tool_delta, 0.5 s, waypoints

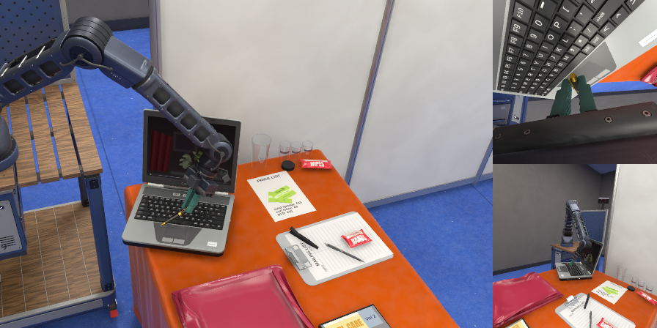R -106 1256 1312, -39 85 -35, 66 -1 -76, 13. Camera 2087, 4 63 78, 100 -7 0

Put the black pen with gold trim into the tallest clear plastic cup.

R552553306497542542487
